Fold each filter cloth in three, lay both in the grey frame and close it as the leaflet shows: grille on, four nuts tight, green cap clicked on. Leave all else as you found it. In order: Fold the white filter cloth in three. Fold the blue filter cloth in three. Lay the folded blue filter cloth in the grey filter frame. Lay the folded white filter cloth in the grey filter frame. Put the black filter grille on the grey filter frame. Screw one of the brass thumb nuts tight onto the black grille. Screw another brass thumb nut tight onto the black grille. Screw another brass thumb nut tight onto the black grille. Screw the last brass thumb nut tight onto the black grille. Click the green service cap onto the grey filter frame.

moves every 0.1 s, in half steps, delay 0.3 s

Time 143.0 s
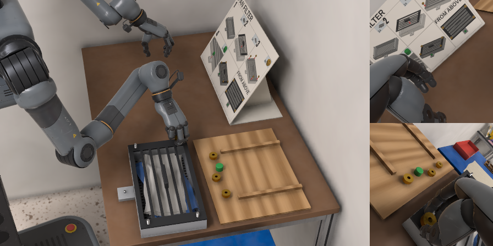C541 R487809586500600501550501413016t519532623i525566625m506561624r486543557e415779541 L469786673499600500401499489046t517484624i526422625m506422625r485422621e368711712

R494496506500490500500t500505499i500496499m500498499
R494492506501478502500t500499500i500501500m500501500
R494488506502458499500t500498500m500501500
R497486507502436499500t500497500i500500499m500501500
R497486507500410500500t500497500i500499499m500501499
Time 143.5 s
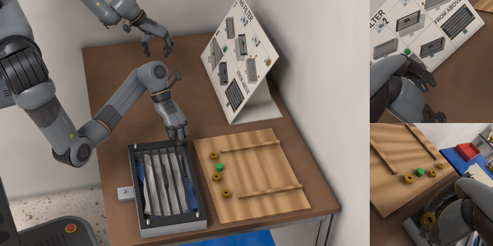C541 R487809586500600500554500416018t520531623i525568625m506562625r486543557e413779543 L468786673499600500401499489046t517484624i526422625m506422625r485422621e368711712

R497486507500392500500t499493500i500503499m500507499r500499502e499478381
R497490507502386499500t498493500i500504499m500507498r500498506e503464371
R496496505502384499500i500504500m500505498r500497507e507452378
R496500500502386499500i500500501m500504499r500499506
R496500500502388499500t499499500i500497500m500501500r500500504
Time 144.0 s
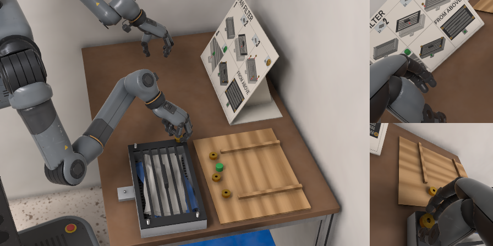C541 R486806587500600500597500476029t519526623i526572624m506570625r487542558e412778523 L468786672499600500401499489046t517484624i526422625m506422625r485422621e368711712

R497500499502388499500i500496500m500499501
R499502498503388501500m500498501r500500502
R503500498501394502500
R503500498501400502500
R503500498501404502500e569442513
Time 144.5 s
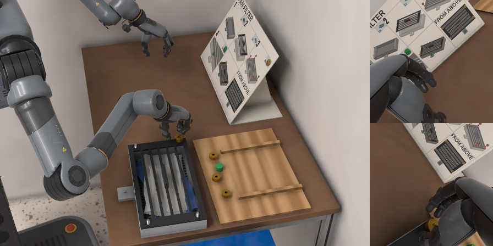C541 R485806588500600500567500574034t517522623i526572624m506573624r487541566e419760495 L468786672499600500401499489046t517484624i526422625m506422625r485422621e367711712

R503498498501404502500
R502498499501396502500
R502498499501390502500
R501498502501386502500
R502500503498386501500
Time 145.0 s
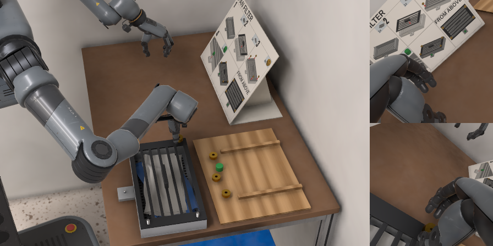C541 R486806588501600500480500598033t517522623i526571625m506572624r487540567e439741494 L468786673499600500401499489046t517484624i526422625m506422625r485422621e367710712

R500500504498386501500
R499500506498386501500t497502500
R499502506498384501500e540486588
R497506507498384501500t496504500e546456578
R498504504497414502500e537450555
